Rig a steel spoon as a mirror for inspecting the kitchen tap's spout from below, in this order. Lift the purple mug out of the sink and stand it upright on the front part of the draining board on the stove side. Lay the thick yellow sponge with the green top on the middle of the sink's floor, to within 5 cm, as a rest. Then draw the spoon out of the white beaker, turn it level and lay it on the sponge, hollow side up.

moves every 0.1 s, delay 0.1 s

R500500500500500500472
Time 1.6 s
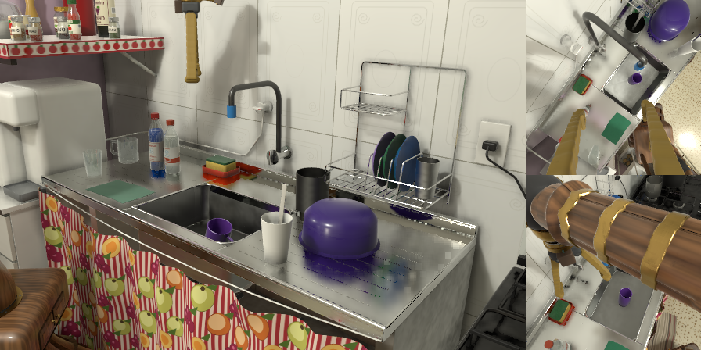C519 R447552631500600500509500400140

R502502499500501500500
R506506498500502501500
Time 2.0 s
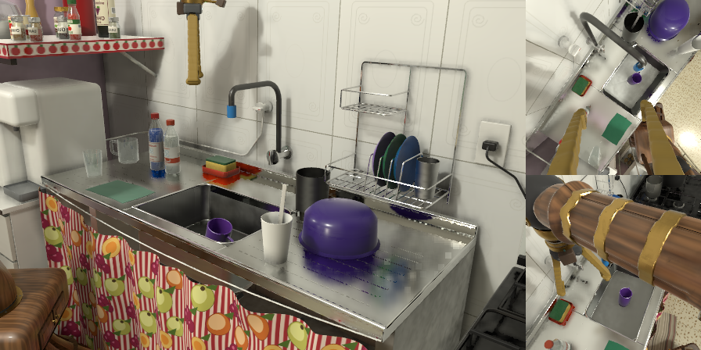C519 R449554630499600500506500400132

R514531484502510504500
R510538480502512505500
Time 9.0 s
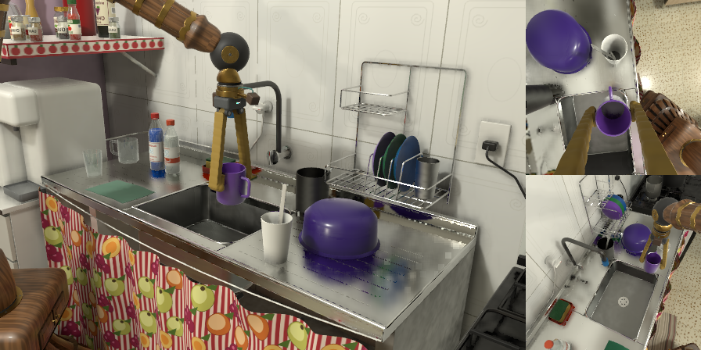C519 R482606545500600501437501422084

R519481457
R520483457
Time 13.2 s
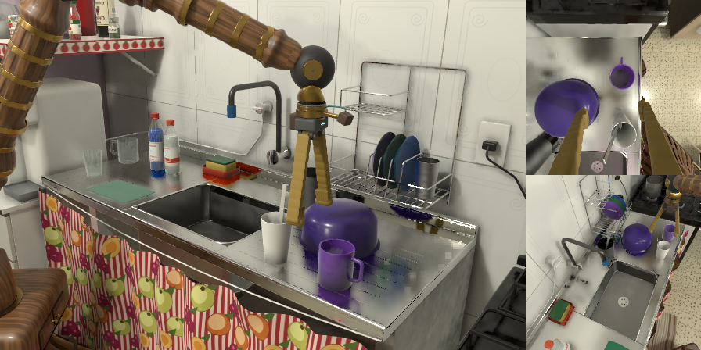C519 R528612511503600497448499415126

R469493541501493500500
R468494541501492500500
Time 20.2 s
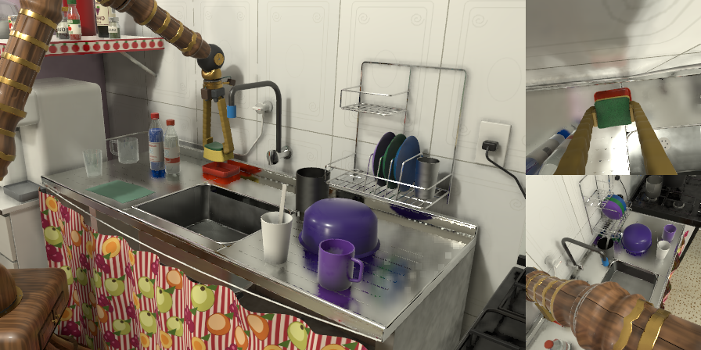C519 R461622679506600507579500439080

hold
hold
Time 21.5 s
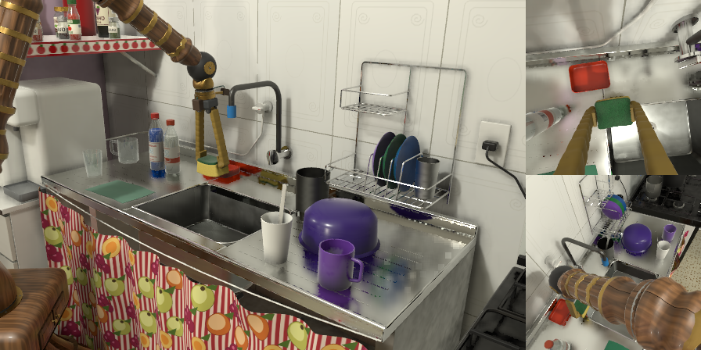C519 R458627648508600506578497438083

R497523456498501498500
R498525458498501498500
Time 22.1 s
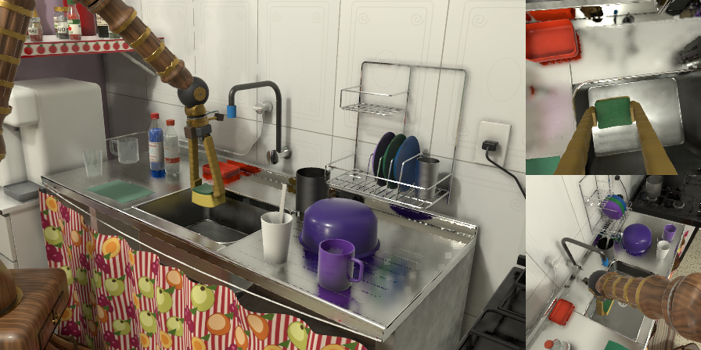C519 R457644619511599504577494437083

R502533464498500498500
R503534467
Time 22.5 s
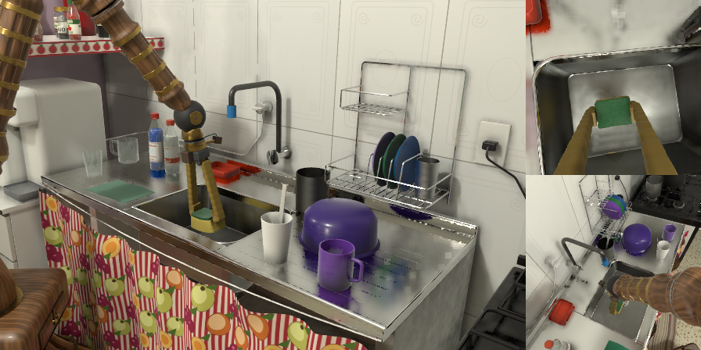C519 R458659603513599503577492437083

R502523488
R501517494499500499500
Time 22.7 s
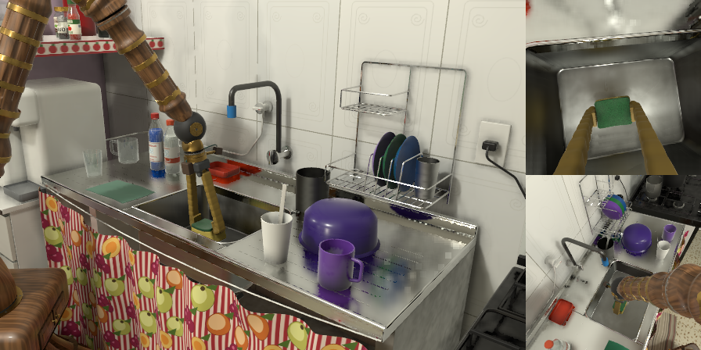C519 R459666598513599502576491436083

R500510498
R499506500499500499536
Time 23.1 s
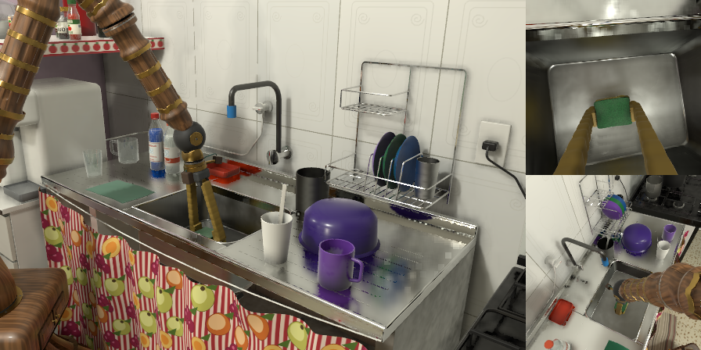C519 R459671597514599501576489436083

hold
hold
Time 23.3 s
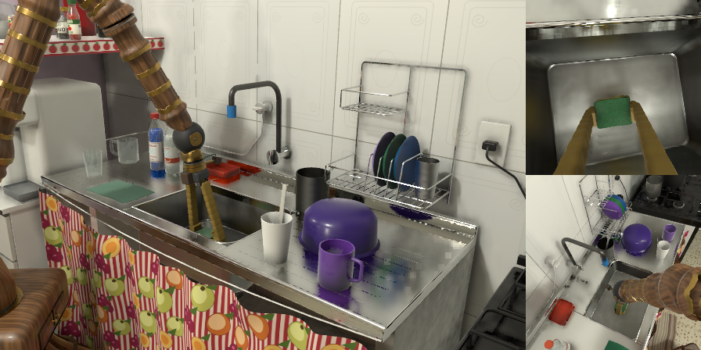C519 R459672597515599501576489436083

hold
hold
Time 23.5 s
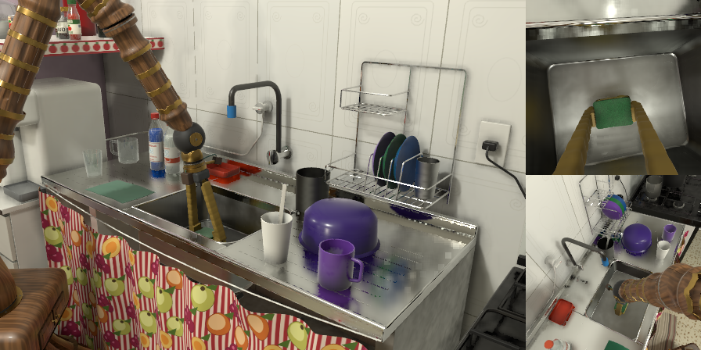C519 R459672597515599501576489436091

hold
hold
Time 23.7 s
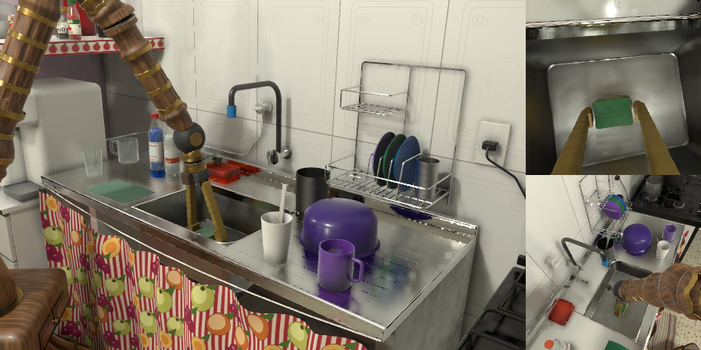C519 R459672597514599501576489436108

hold
hold
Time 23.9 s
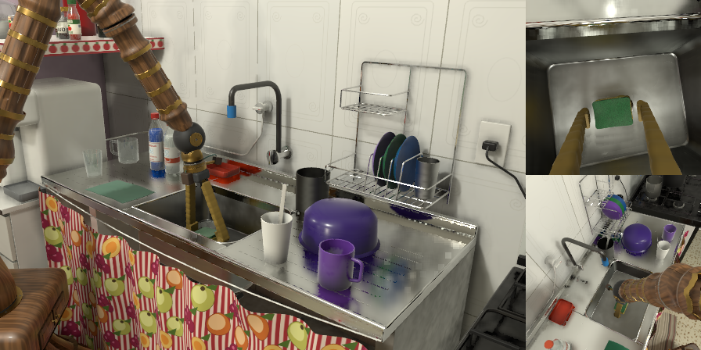C519 R459672597514599501576489436119

hold
R500494499
R500486497500500500460
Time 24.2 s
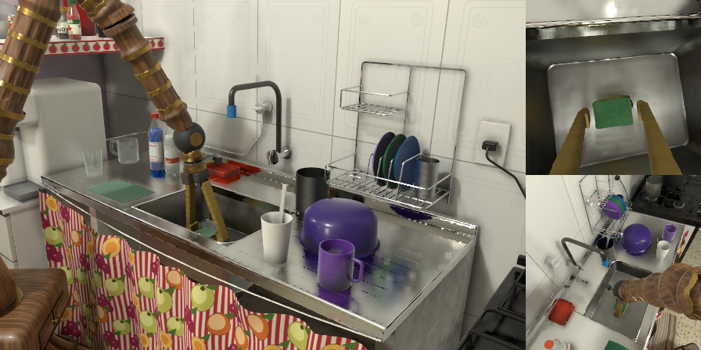C519 R459672597514599501576489436119

R501476493501499500460
R504468488502498500460
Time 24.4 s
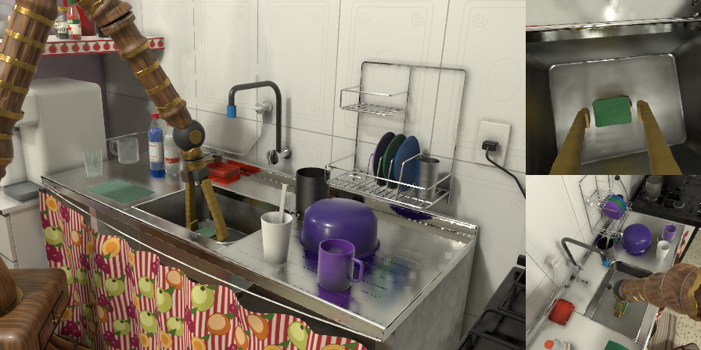C519 R459669596515599501576489436119

R508462480503498499500
R512459473504497499500
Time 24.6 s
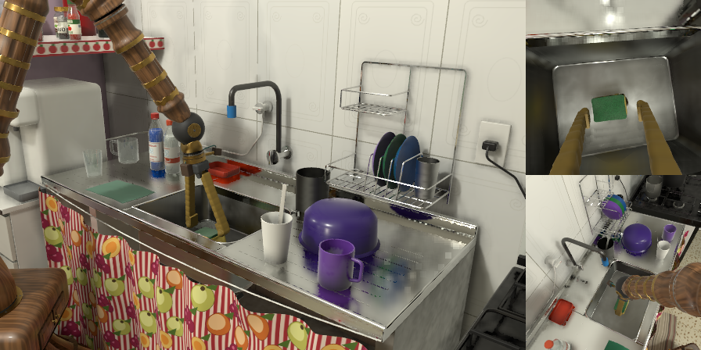C519 R460662594515599503577490437119

R515460468504496499460
R517462466504496499460
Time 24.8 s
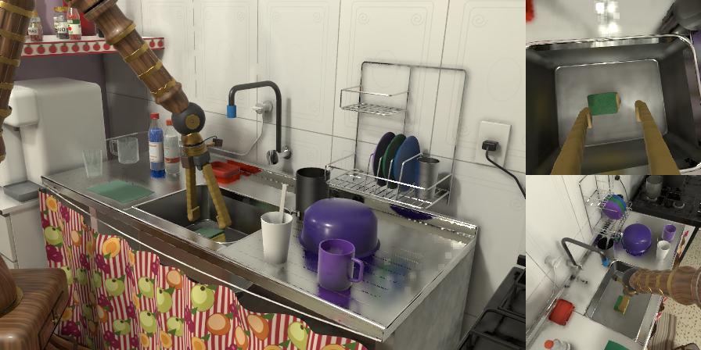C519 R463653588515599507579492439106

R518463465504496499460
R518463464504496499461
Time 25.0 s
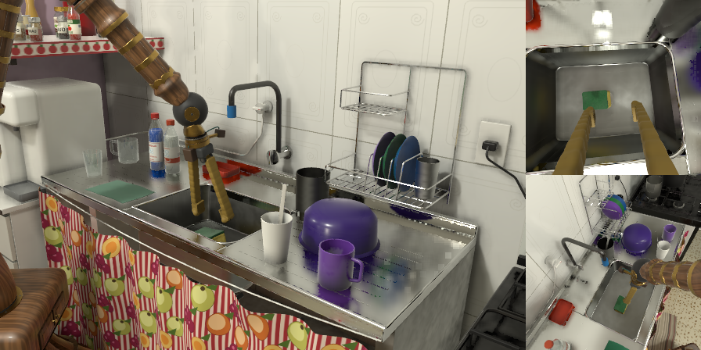C519 R466644580516598511581494441089

R518463464504496498500
R518463464504496498500
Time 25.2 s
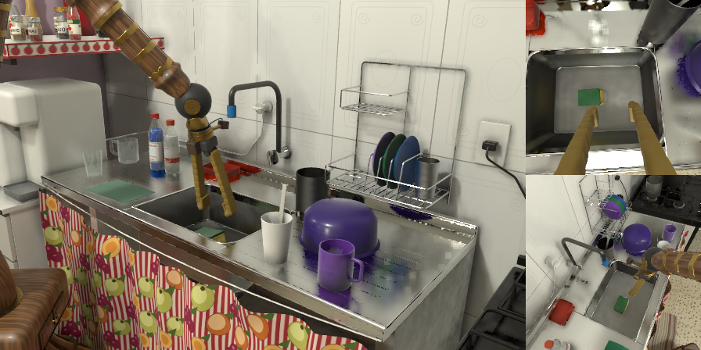C519 R470636572516597516583496444075

R518464464504496499500
R517464465504496499500
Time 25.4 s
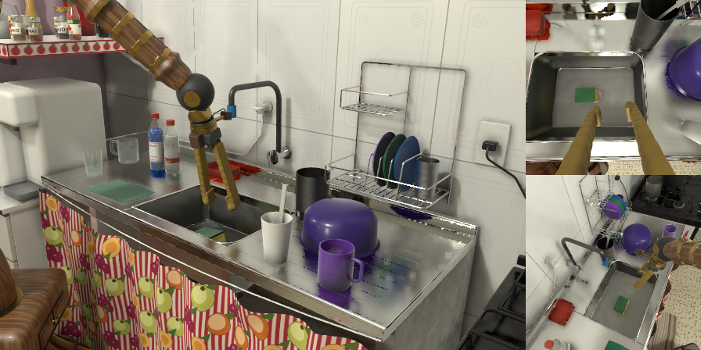C519 R474627564517596521584497446059

R517463465504495498500
R517463465505495498500
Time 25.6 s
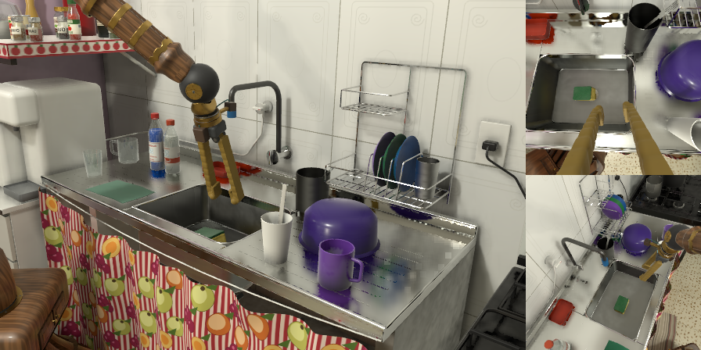C519 R478619556517595525586498449050

R519464465505495499500
R521465465505495499500
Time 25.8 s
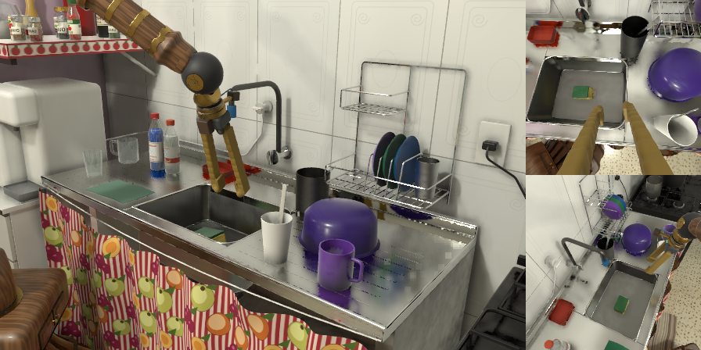C519 R482611548517594530588499453050

R525469466506495498500
R529474466506495498500
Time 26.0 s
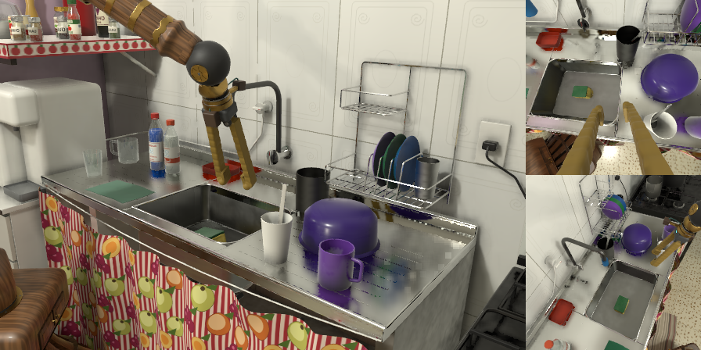C519 R487603540516592535590501456050

R534482467506494499500
R538489468506494499500
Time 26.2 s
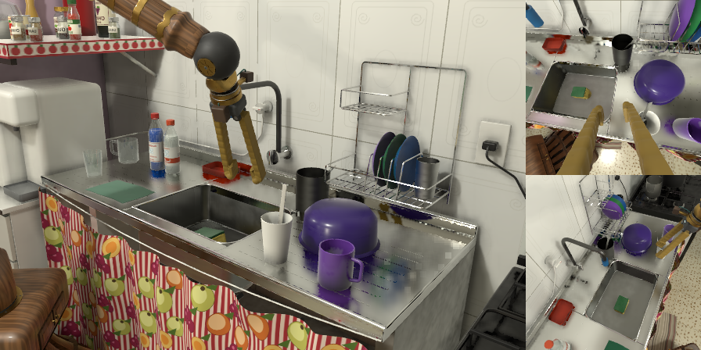C519 R493597533516590540592501460050

R538496473506495498500
R535501478505496498500
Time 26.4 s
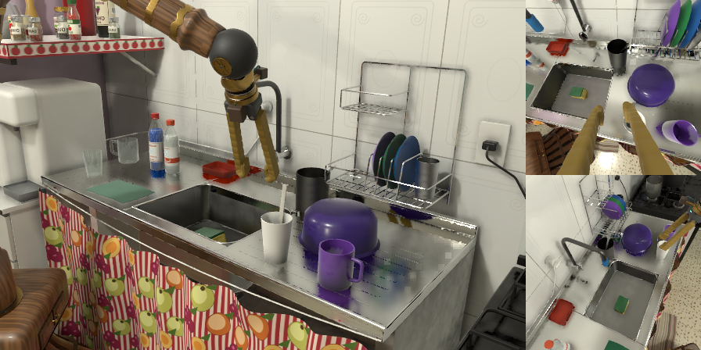C519 R499594527515589544593502464050

R526503486504497499500
R516502493
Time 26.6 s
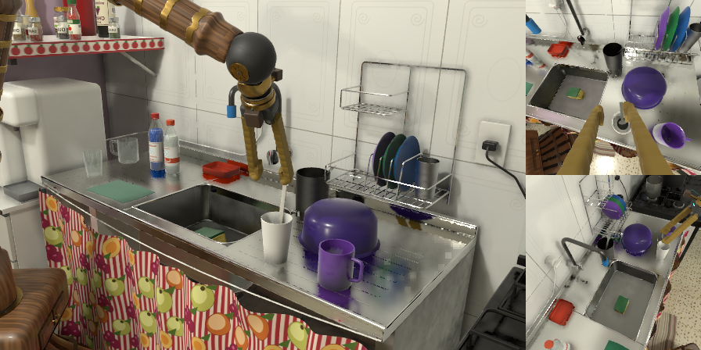C519 R509594520514586549595503468050

R508501497501500499500
hold
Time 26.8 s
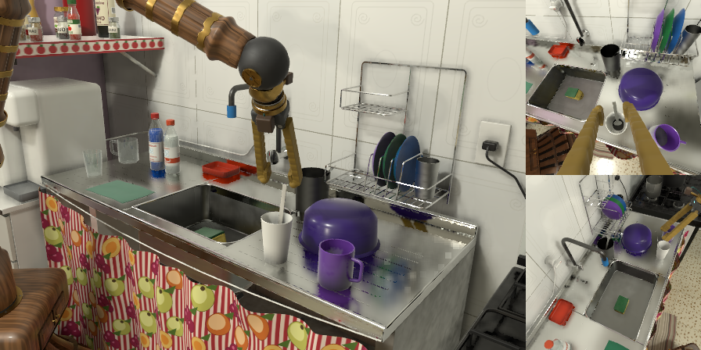C519 R513594519513585551595504470050

hold
hold
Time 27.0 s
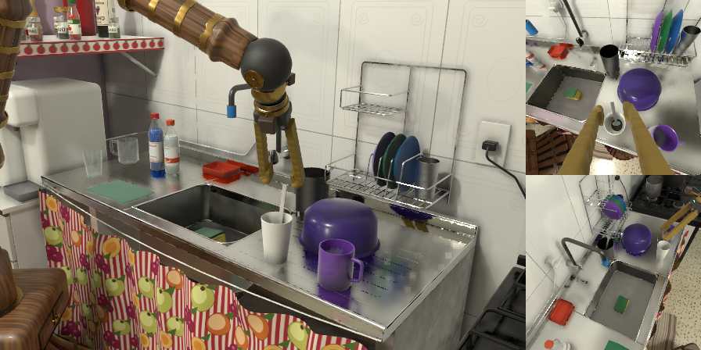C519 R513594518513585552595503470050

R500504503500499500494
R501510506
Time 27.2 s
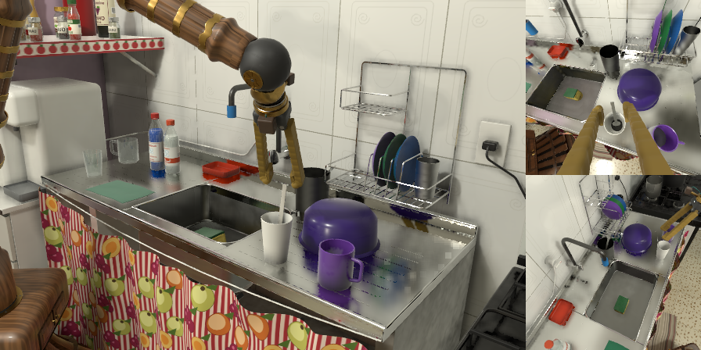C519 R513594518514585552595503470050

R503517511500499500500
R504520514501498500500
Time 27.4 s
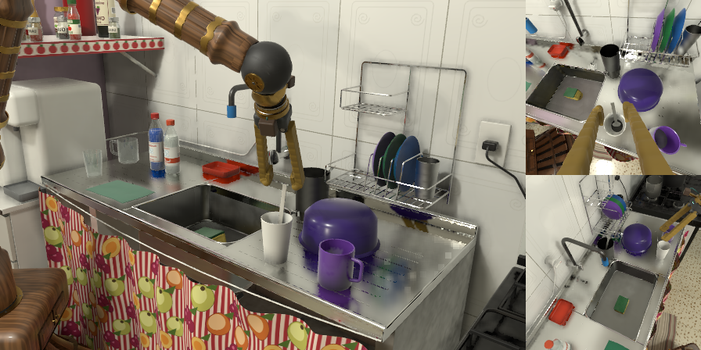C519 R514597520513585552596503471050

R503521514
R502519513500500500494
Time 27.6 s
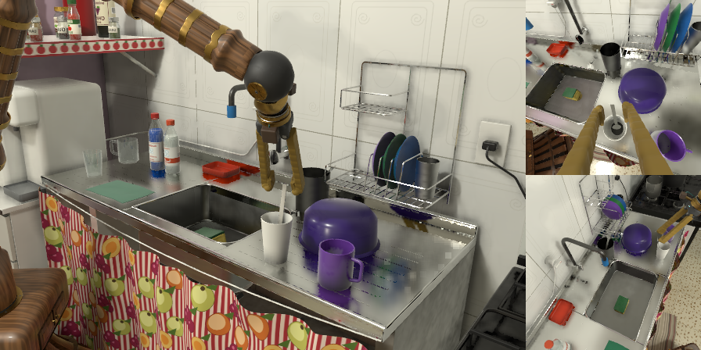C519 R514601523512584552596503472044

R502514509500500500500
R501508505
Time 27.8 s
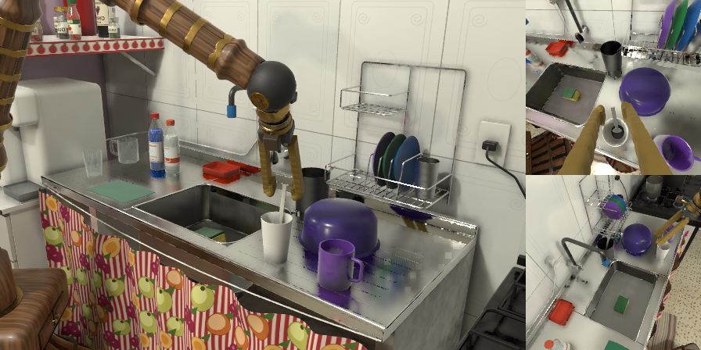C519 R515606526512584552596504473039

R500503502
R500501501
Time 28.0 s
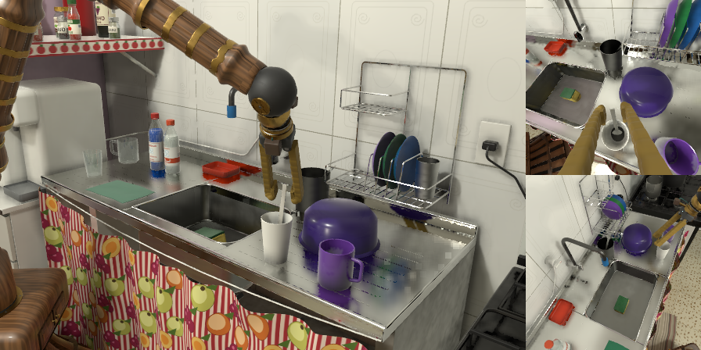C519 R515608527511584553596504473038

hold
R500499500500500500462
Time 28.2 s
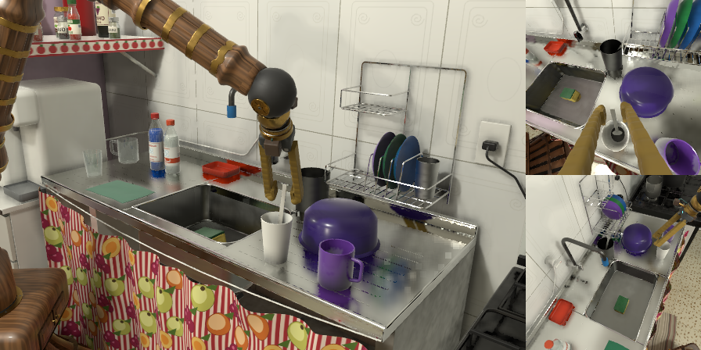C519 R515608527512584553596504473038

hold
hold
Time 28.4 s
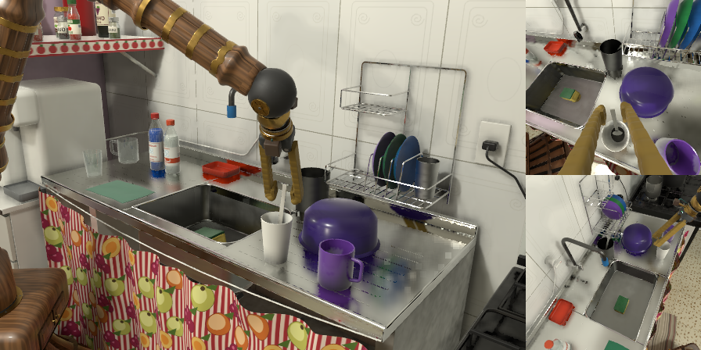C519 R515608527512584553596504473038

R500500500
hold
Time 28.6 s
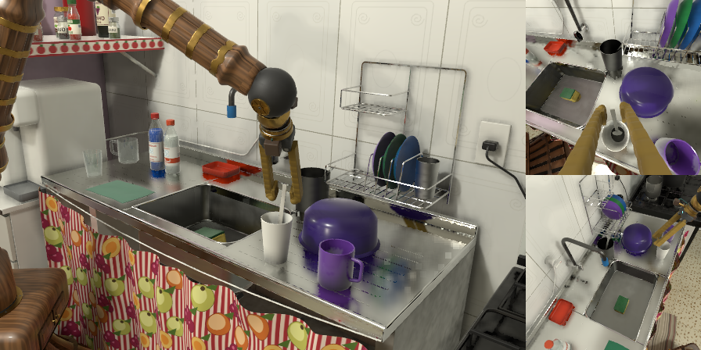C519 R515608527512584553596504473031

hold
hold
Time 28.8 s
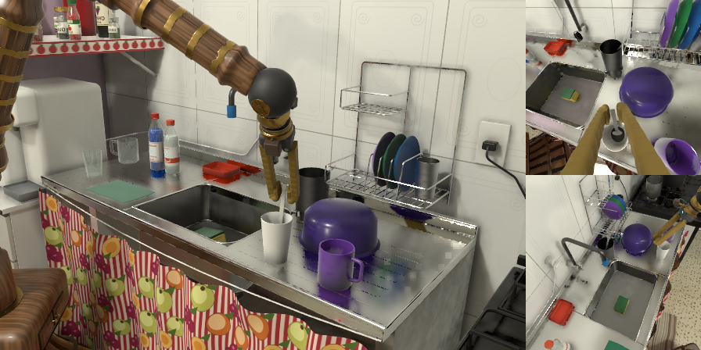C519 R515608527512584553596504473014

hold
hold
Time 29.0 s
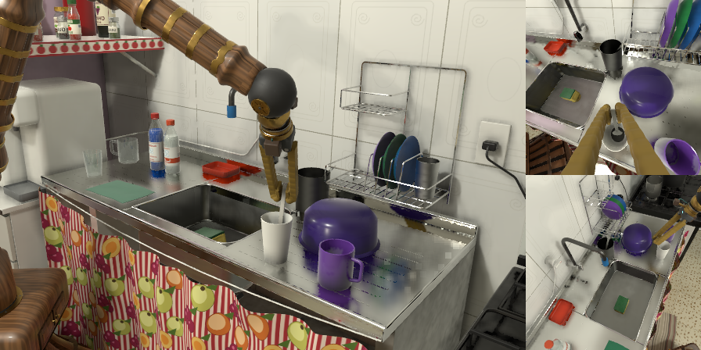C519 R515608527512584553596504473010

hold
R500497500
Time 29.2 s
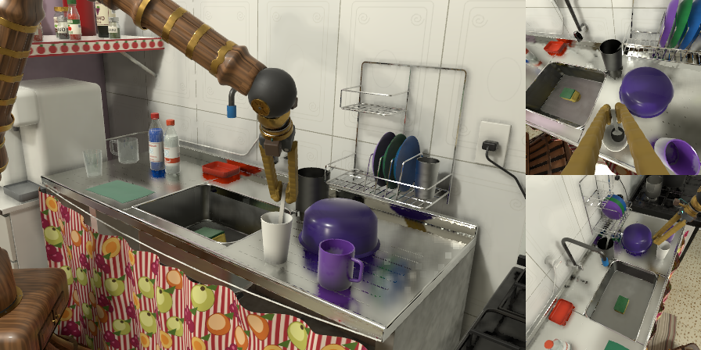C519 R515608527512584553596504473009

R500492500
R500483500
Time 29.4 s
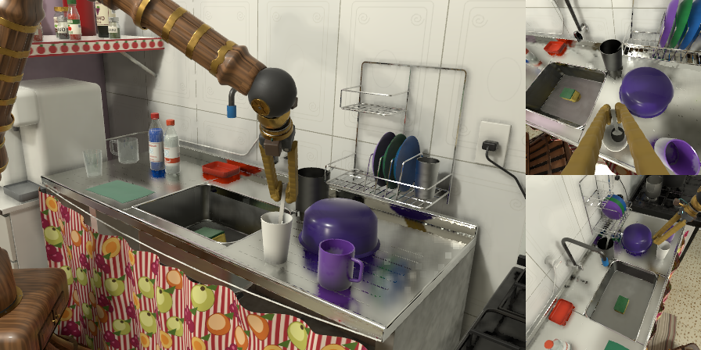C519 R515608527512584553596504473009

R500473500
R500464500
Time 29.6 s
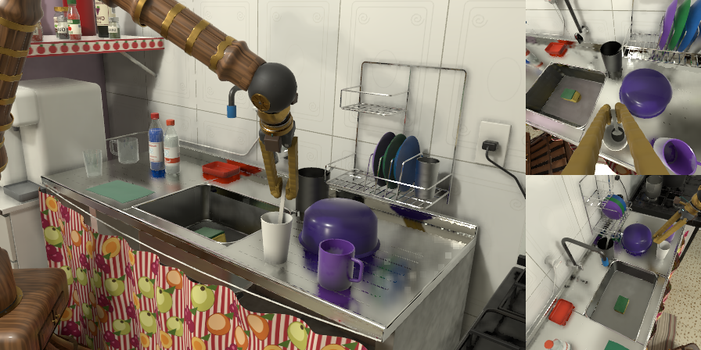C519 R515604527512584553596504473009

R500459500
R500457499
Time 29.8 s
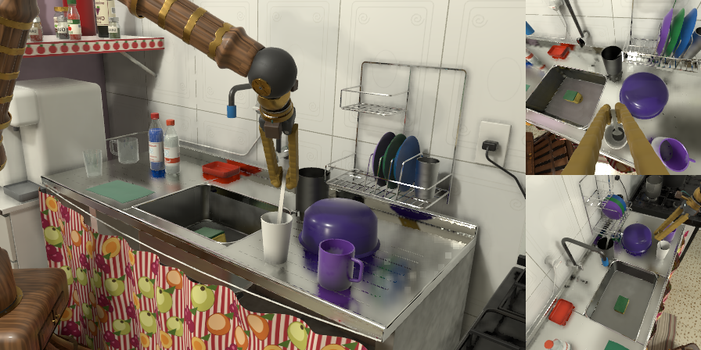C519 R515596527512584552596504473009

R500458499
R500466500
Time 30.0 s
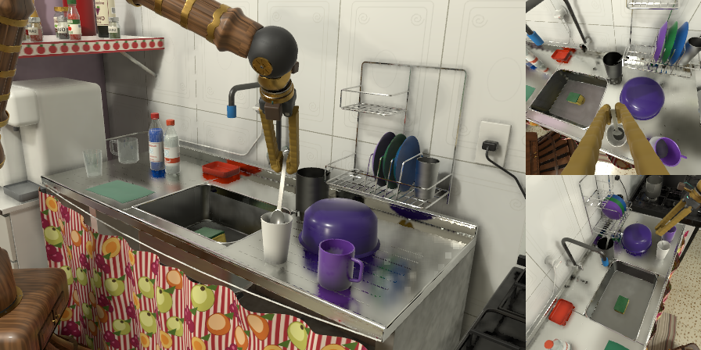C519 R515587527512585552596503473009

R500477501
R500487500
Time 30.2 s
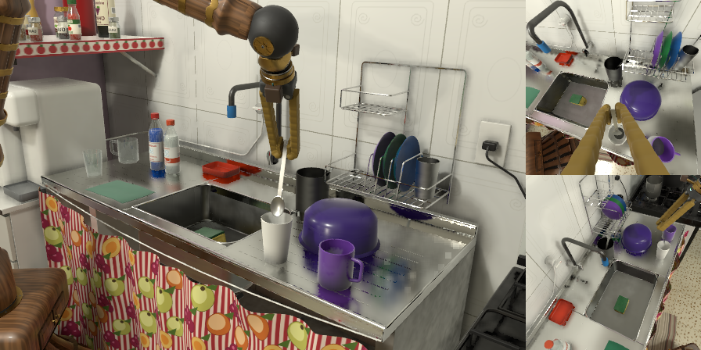C519 R515579527512585552596504473009

R500495500
R500499500
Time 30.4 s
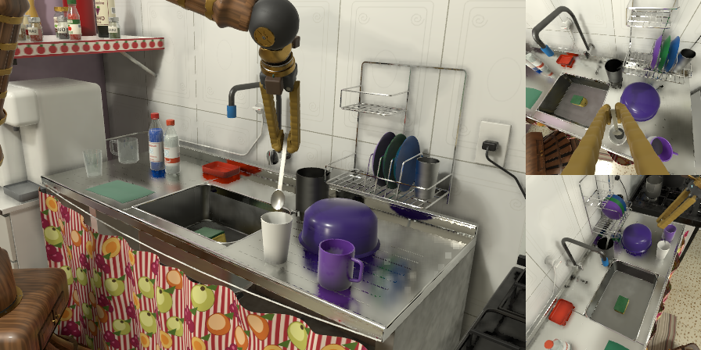C519 R515576527512584552596504473009

hold
hold
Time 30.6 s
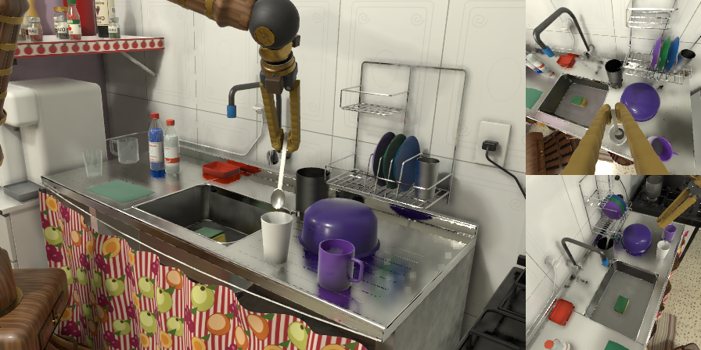C519 R515576527512584553596504473009

R498500502499502501500
R495500505499504503500
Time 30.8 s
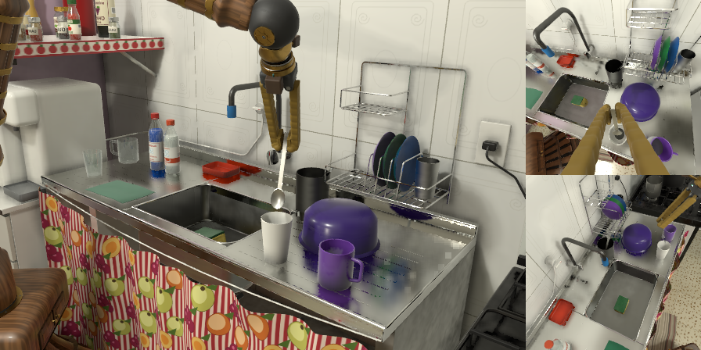C519 R515576527512584553596504472009

R492501509499506505500
R489503513498509507500
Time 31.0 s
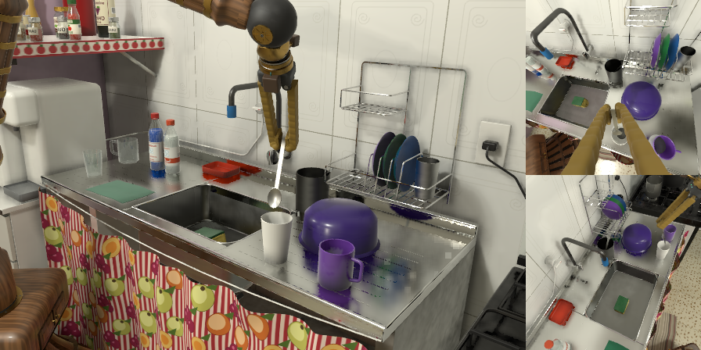C519 R514576528511585551595506469009

R486505516497512509500
R485507518497513511500
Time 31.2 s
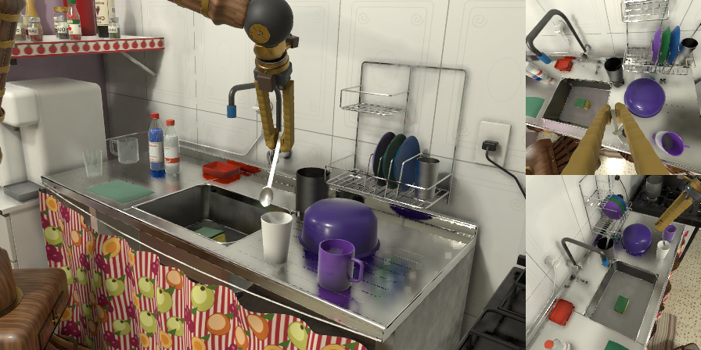C519 R511577532510586549591511461009

R485510519497514511500
R486512519498514511500
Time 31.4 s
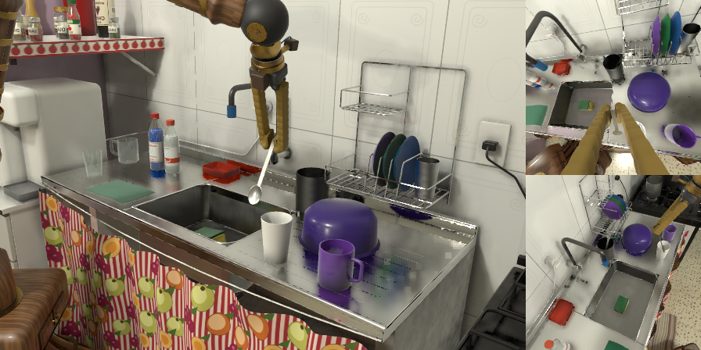C519 R508579536508588546585518451009

R486513518498514511500
R487515518497514511500
